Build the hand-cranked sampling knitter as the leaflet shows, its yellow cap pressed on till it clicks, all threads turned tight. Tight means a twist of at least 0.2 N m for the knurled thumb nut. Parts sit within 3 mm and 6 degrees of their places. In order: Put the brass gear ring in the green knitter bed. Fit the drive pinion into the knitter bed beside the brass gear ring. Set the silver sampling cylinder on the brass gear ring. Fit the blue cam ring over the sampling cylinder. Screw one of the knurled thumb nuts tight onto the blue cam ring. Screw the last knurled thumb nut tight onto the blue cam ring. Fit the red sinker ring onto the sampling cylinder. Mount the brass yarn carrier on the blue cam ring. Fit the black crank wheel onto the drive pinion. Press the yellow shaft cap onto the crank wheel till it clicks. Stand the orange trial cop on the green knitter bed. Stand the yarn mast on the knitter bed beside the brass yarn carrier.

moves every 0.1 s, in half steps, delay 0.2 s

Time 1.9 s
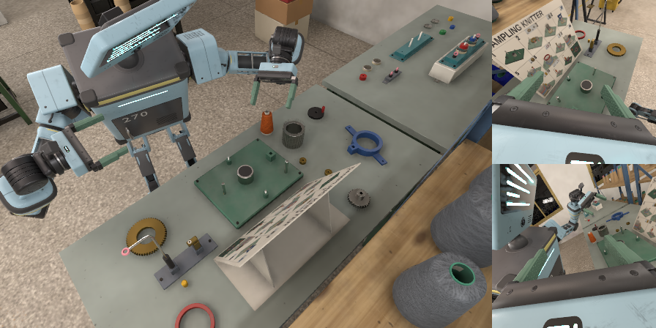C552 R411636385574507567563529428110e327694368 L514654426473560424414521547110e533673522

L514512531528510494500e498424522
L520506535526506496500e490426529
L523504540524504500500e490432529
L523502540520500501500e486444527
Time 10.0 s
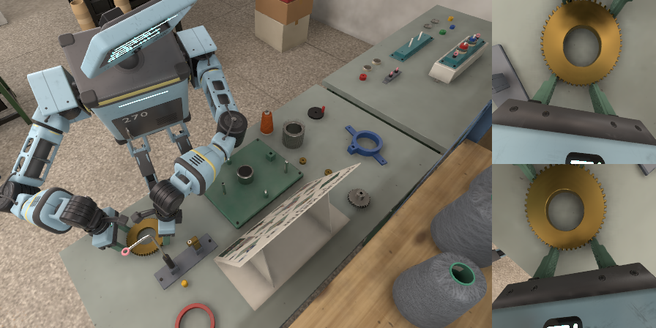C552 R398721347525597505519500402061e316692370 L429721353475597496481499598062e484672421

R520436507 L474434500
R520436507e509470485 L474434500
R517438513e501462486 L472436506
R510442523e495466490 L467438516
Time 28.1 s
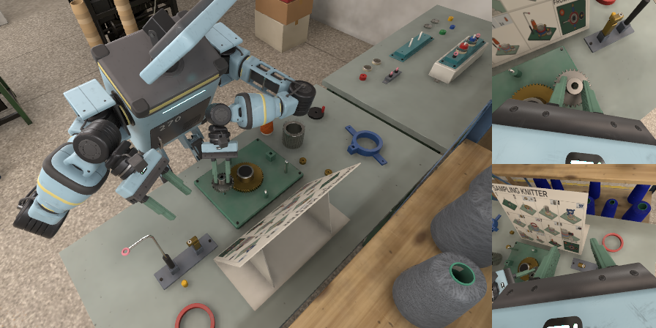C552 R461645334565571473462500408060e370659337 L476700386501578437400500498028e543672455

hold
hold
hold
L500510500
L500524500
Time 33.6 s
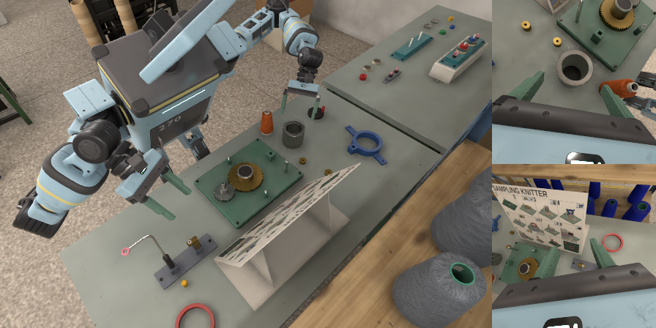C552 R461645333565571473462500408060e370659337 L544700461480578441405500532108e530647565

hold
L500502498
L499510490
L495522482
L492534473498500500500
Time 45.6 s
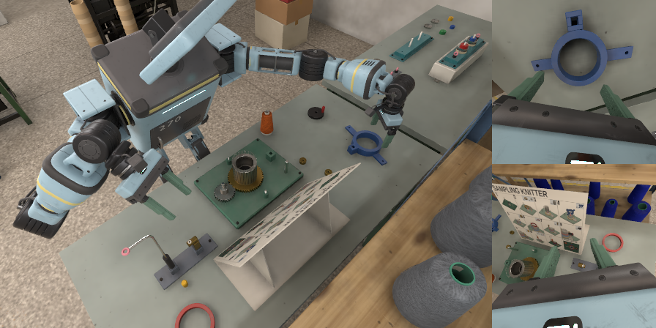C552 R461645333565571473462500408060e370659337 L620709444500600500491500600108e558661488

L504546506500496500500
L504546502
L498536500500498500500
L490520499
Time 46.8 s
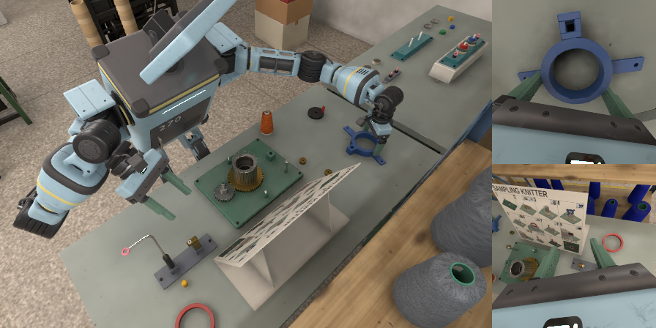C552 R461645334565571473462500408060e370659337 L616720445500600500488500599109e558667496

L500500500500500500490
L500500500500500500490
hold
L500498500
L500484500
L500468500
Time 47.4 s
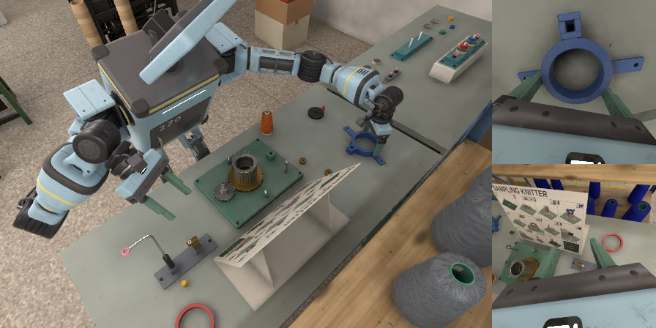C552 R461645334565571473462500408060e370659337 L616720445500600500488500599108e558667496

L500458498
L498458500
L500472500
L500490500500500502500
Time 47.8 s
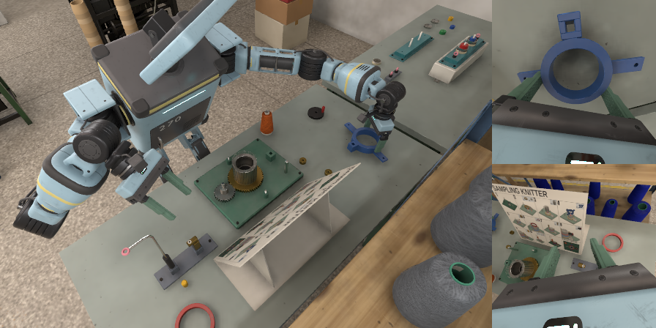C552 R461645334565571473462500408060e370659337 L616713444501600500488500599108e559664496

hold
hold
hold
hold
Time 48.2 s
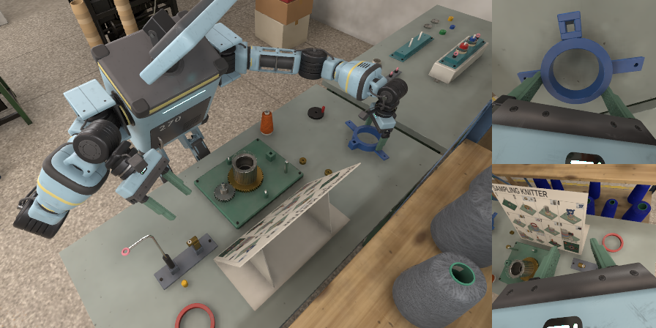C552 R461645334565571473462500408060e370659337 L616712444500600500488500599108e559664496

L498496500
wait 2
L498486500500496500500
L498474500500488500500
L498472500500478502500
L496478502500472502500
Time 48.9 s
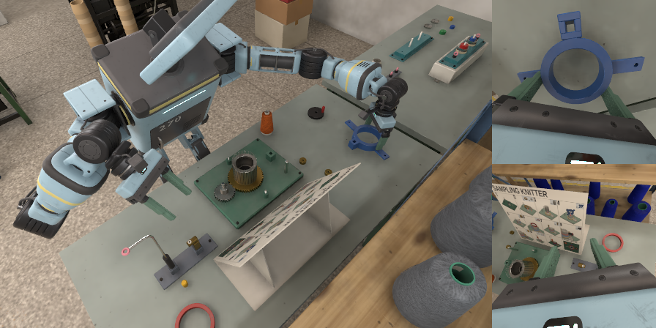C552 R461645334565571473462500408060e370659337 L616710444500600500484500599108e559663496

L486482501500468500500
L472482502500464500500
L458482503500464500500
L446482504500464500500
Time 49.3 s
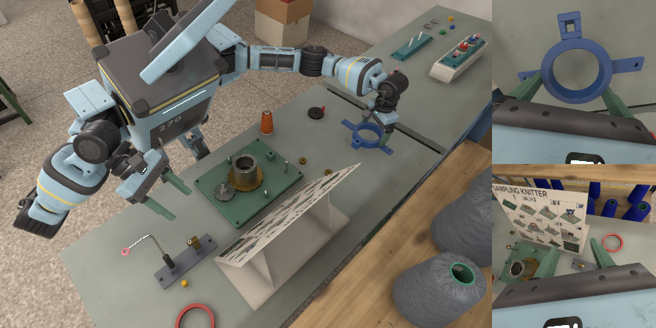C552 R461645333565571473462500408060e370659337 L612706444500600500460500592108e559662499

L440482504500464502500
L436482504500464502500
L432480503500464502500
L427480505500464502500e497494536
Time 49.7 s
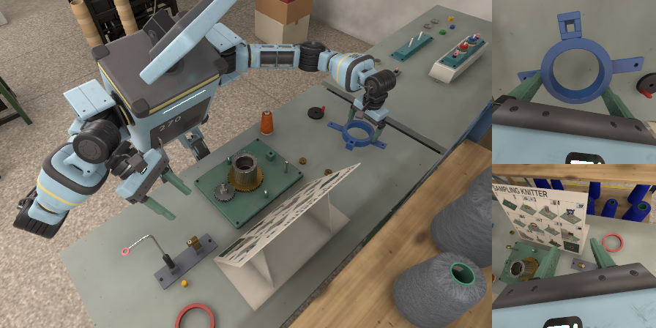C552 R461645334565571473462500408060e370659337 L600703445500600500437500578108e559663508

L425480505500464500500e495494538
L425480505500464500500e496494532
L423480505500464502500
L424480503500464502500
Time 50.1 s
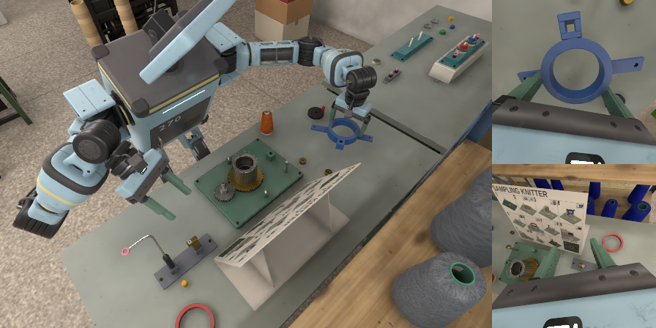C552 R461645334565571473462500408060e370659337 L584699446500600501418500557108e558662516

L422480503500464502500
L424478503498464500500
L424478501498464500500
L426480497500462502500
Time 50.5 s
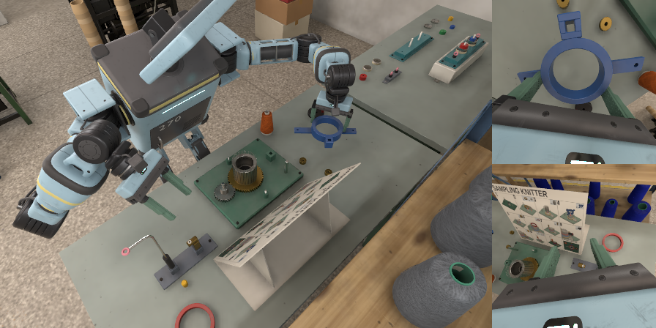C552 R461645333565571473462500408060e370659337 L567695447500600500406500533108e557662520

L430480493500462502500
L430480491500464500500
L433480489500464500500
L435480487500464500500e504478478
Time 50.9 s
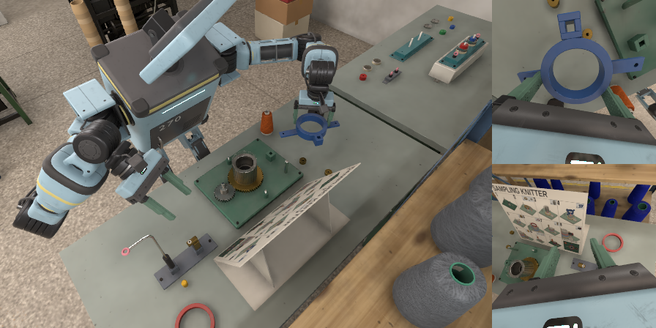C552 R461645333565571473462500408060e370659337 L551692445500600501400500505108e558661518

L437480486498464500500e504472478
L443480486498466500500e504480476
L465488492500480500500e502488478
hold
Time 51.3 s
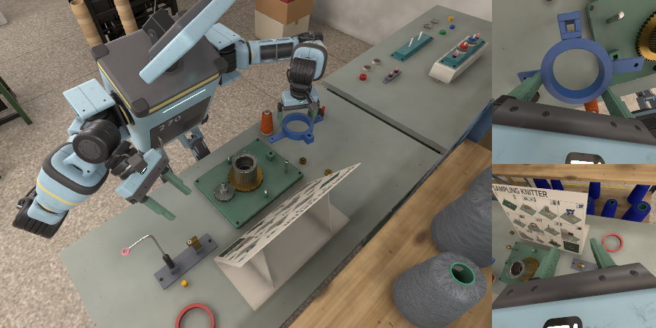C552 R461645333565571473462500408060e370659337 L538688442500600500402500478108e559657512

hold
L500498500
L496496498498496500500
L475490490498484500500e501482488
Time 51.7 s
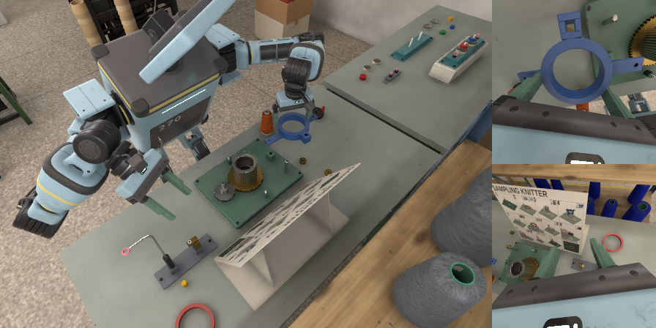C552 R461645334565571473462500408060e370659337 L536688442500600501403500476108e559656511

L455482483498470500500e500472470
L446478476500466498500e501472456
L446480474500464500500
L450482472500464500500
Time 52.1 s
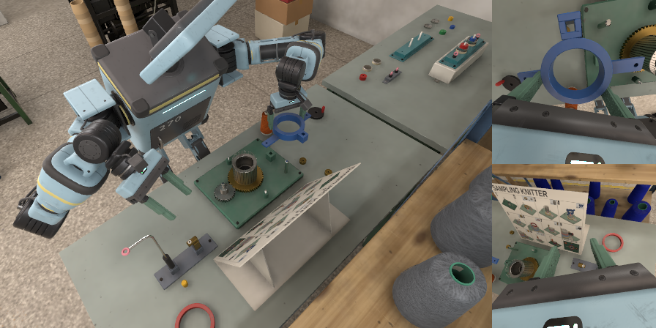C552 R461644334565571473462500408060e370659337 L528685439500600500409500458108e559652506

L452480469498464500500e495468452
L452480467498464498500e491456455
L454480465498464498500e487458451
L458480463500464500500
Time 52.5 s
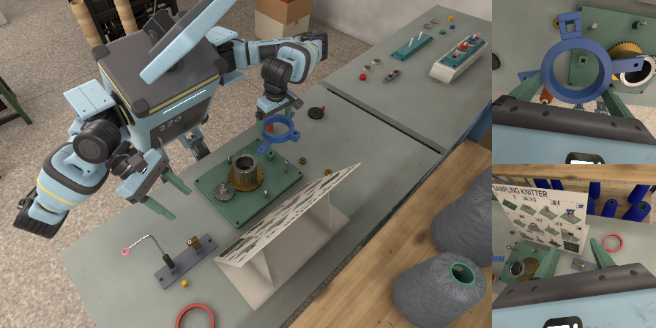C552 R461644334565571473462500408060e370659337 L517681432500600500424500435108e558645495

L459480461500464500500
L461480459498464498500
L461482459498464500500
L463484461500464500500
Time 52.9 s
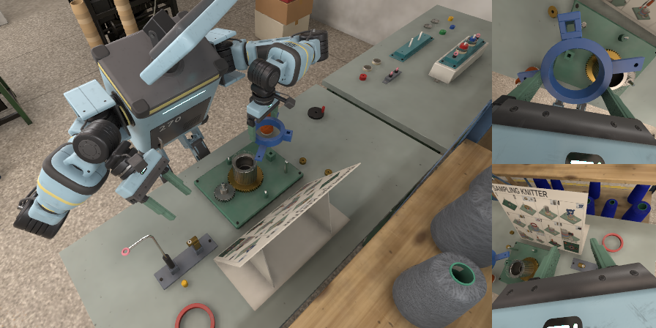C552 R461645333565571473462500408060e370659337 L507677422500600500448500415108e554639482

L463484461500464498500
L465486461498464498500
L465488461498464500500
L466488464500464500500
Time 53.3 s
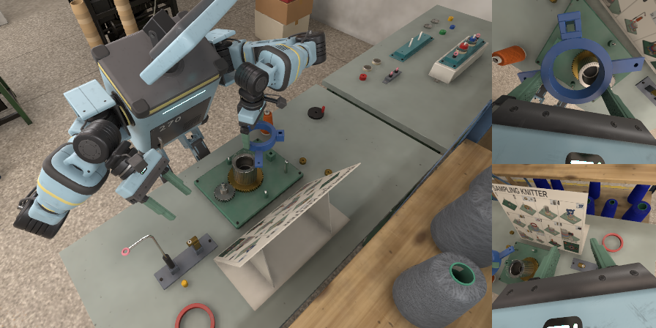C552 R461645333565571473462500408060e370659337 L500675414500600500470500405108e549634472

L468490466500464498500
L470496468498464498500
L472502472498464500500
L477510478500464500500
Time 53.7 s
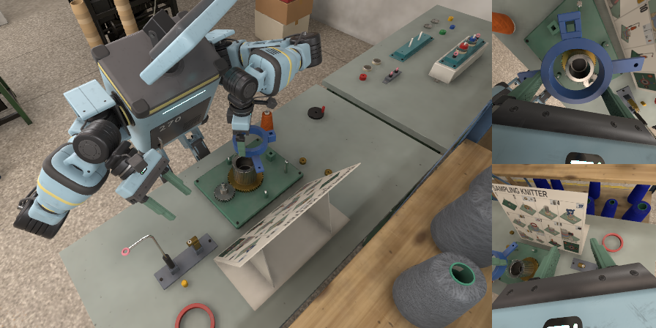C552 R461645333565571473462500408060e370659337 L493673407500600500498500400108e544631463

L483520483500466500500
L493532491500466498500
L498542498500470498500
L500542502500478500500
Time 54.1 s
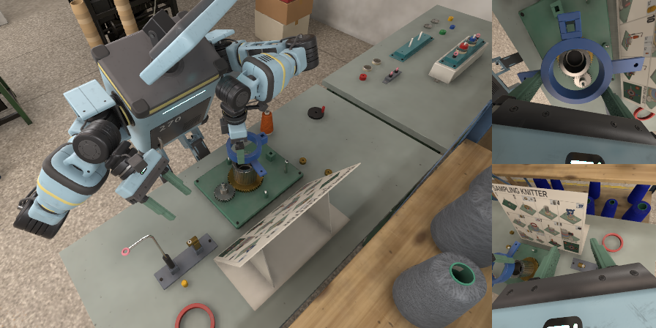C552 R461645333565571473462500408060e370659337 L490678403500600500525500403108e541631459

L500532502500486500500
L500516500
L500504500
hold
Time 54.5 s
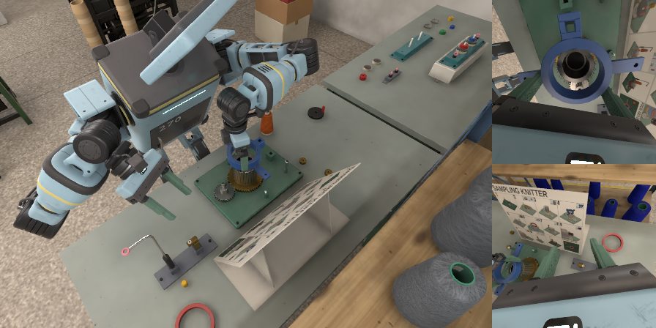C552 R461645334565571473462500408060e370659337 L490686403500600500536500407108e542634459

hold
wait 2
L498504500502498498500
L498514498502496498500
L500516498e498502496
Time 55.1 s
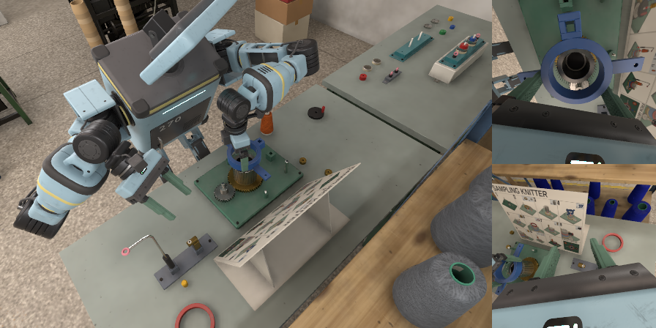C552 R461645334565571473462500408060e370659337 L490686403500600500536500407108e542634458

L500514500
L500522502
L500532502
L500536500
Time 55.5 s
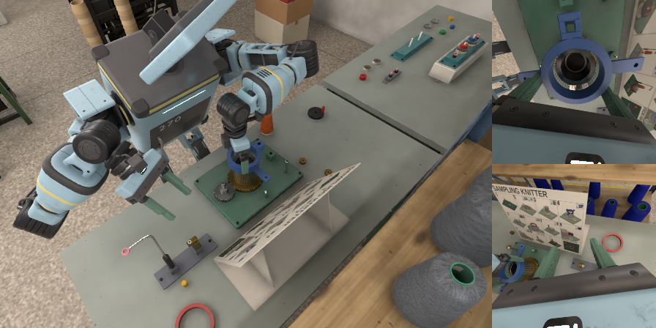C552 R461645333565571473462500408060e370659337 L489690402500600500537500407108e542636458

L500536500
L500536502
L500532502
L500524500
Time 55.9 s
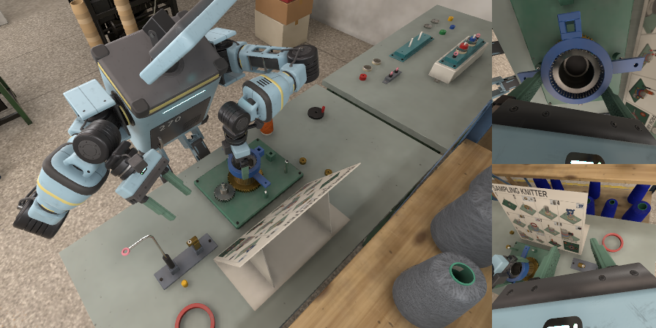C552 R461645333565571473462500408060e370659337 L490699402500600500537500407108e543641457

L500514500
L500506500
hold
hold
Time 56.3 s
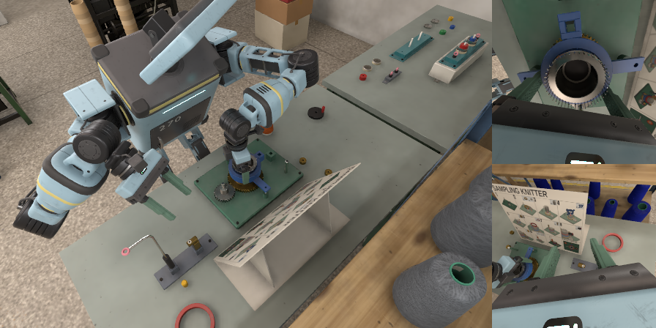C552 R461645333565571473462500408060e370659337 L490704402500600500537500407108e543643456

hold
L500500500
L500506500
L500512500
L500512500
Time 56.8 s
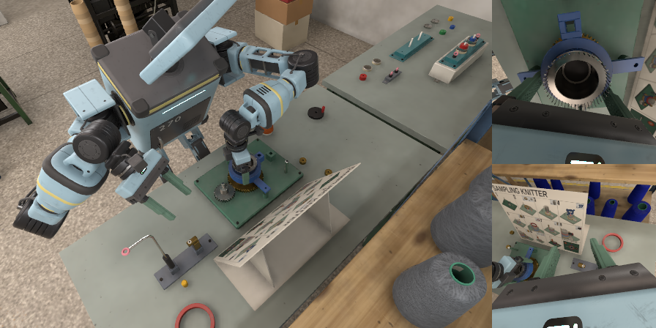C552 R461645333565571473462500408060e370659337 L490705402500600500537500407108e543643456

L500512500
L500512500
L500510502
L500508502
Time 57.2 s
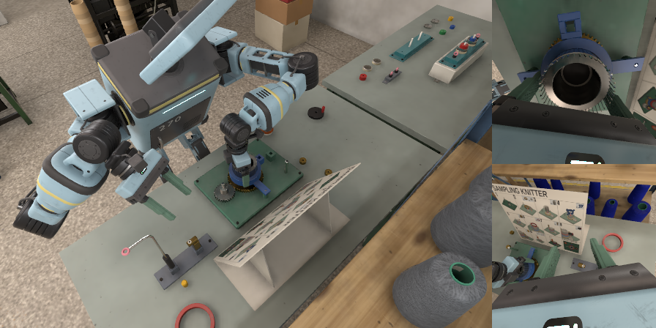C552 R461645333565571473462500408060e370659337 L490708402500600500537500407108e544645456

L500504500
L500502500
hold
hold
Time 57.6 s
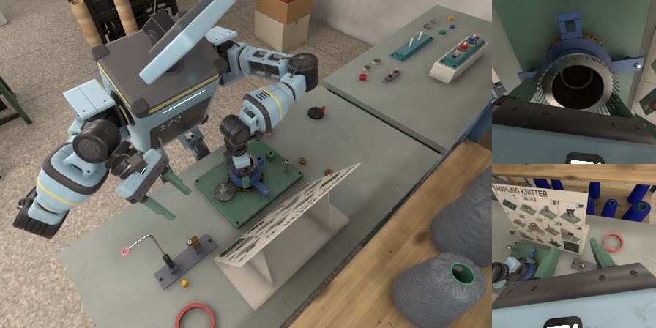C552 R460645334565571473462500408060e370659337 L490710402501600500537499407108e543646456

L500502500502500502510
hold
L496502500
L486500495
L478498492e489494485
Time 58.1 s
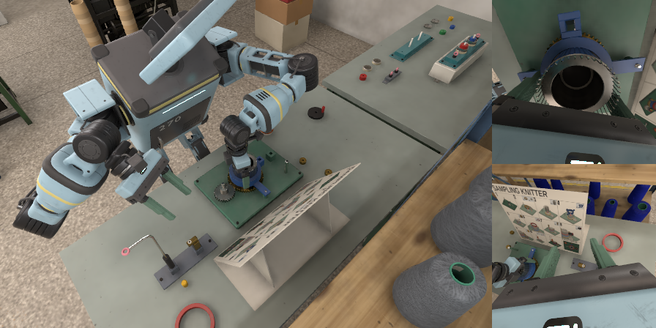C552 R461645334565571473462500408060e370659337 L489710402500600500538500407110e543646456

L478498492e485490483
L484498495
L492498497
hold
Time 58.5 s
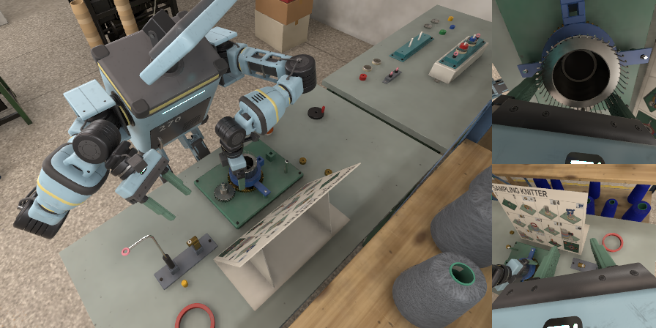C552 R460644334565571473462500408060e370659337 L485710401500600500538500407110e541645452

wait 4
L502500500
hold
hold
hold
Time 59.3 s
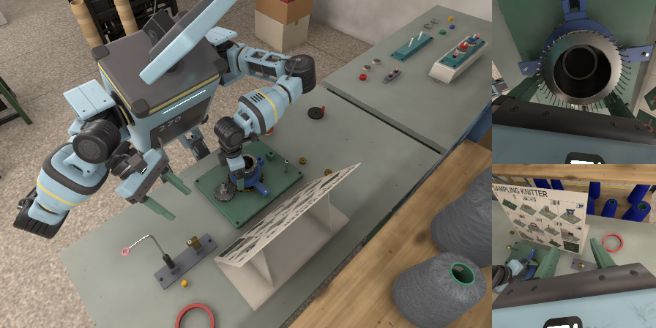C552 R461645334565571473462500408060e370659337 L485710401500600500537500407110e541645452

L500484500
L500462500500502500500
L500436498
L502416500500504500500
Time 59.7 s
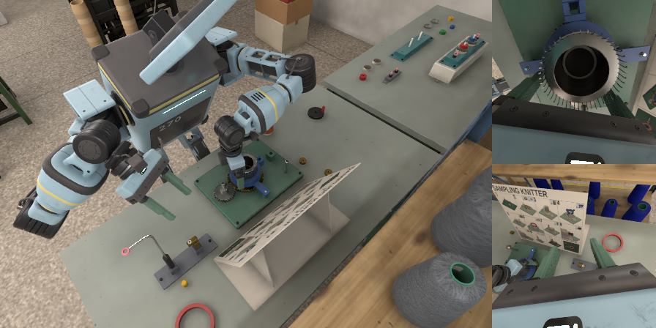C552 R461645333565571473462500408060e370659337 L485704401500600500537500407110e541643453

L508402503500506500500
L518404507500506500487
L543422515500510500500
L572444525500514500480
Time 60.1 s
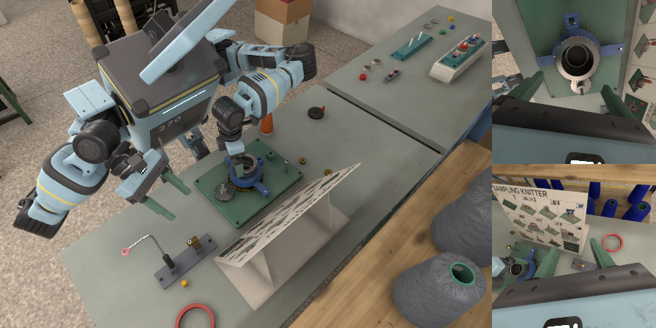C552 R460645333565571473462500408060e370659337 L487686402500600500533500406109e541634456

L590470532500516500500
L598490535500516500493
L598498535502516500500
L598500535502516500492
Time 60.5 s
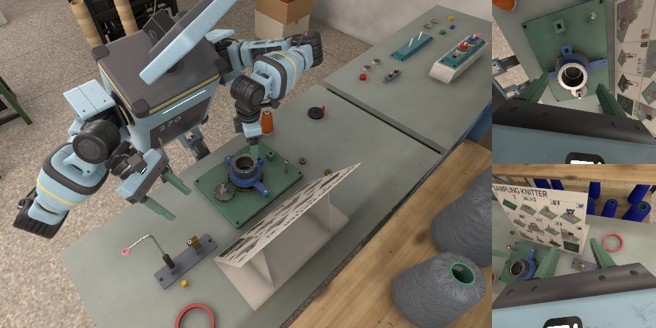C552 R461645334565571473462500408060e370659337 L505678408500600499522499403082e549634471

L598500535500516500500e527516570
L598500535500516500492e521512568
L598504535500516498500e518514563
L596512535500516498490
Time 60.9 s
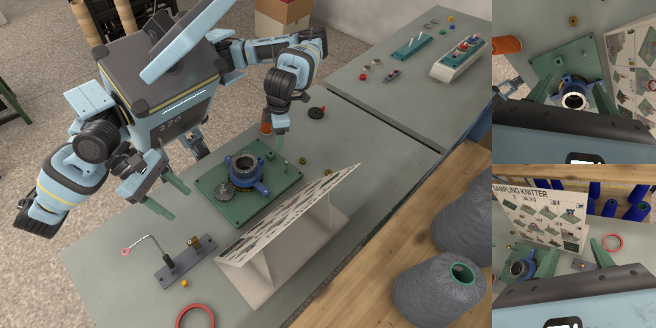C552 R461644334565571473462500408060e370659337 L526678416499600500510500401066e555637486

L588532530500516500500
L574556527500516500494
L547580517500512500500
L520596507500508500500
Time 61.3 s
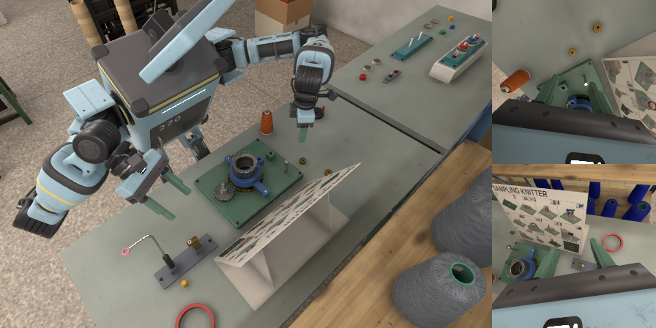C552 R461645334565571473462500408060e370659337 L546685423500600500498500400050e558644498

L504598500500506498500
L500590500e504532506
L500570500500502500500e502524502
L500546500e502516504
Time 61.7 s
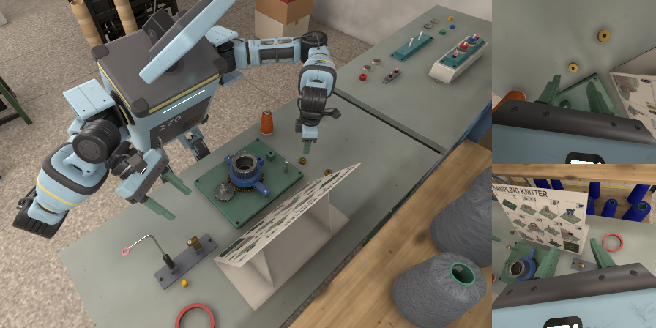C552 R460645333565571473462500408060e370659337 L548705424500600500493500400050e559653500

L500520500
hold
L500498500
hold
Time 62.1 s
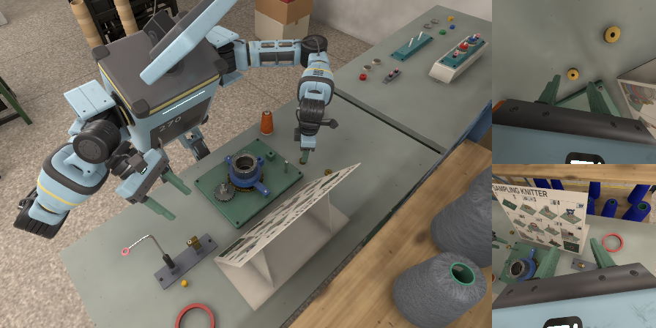C552 R461644334565571473462500408060e370659337 L548711424500600500493500400050e559655500

L500504500
L500518502
L500532504
L500540504
L500542500498500500500
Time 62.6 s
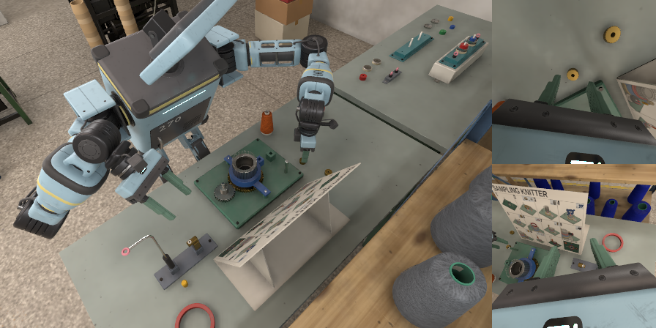C552 R460645334565571473462500408060e370659337 L548714425500600500493500400050e559656500

L498534500
L500522500
L500510500
L500504500
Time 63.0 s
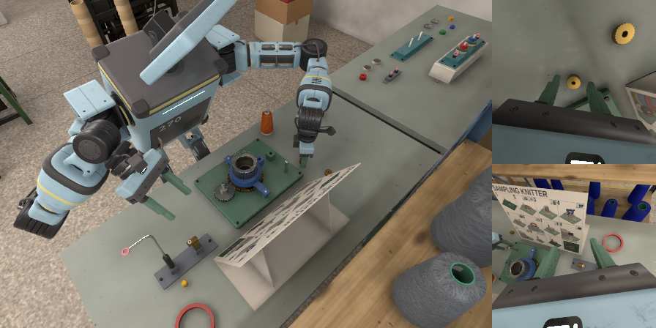C552 R461645334565571473462500408060e370659337 L548722425500600500493500400050e559660501

hold
L500500500500500500460
L500498500500500500460
L500498500500500500460
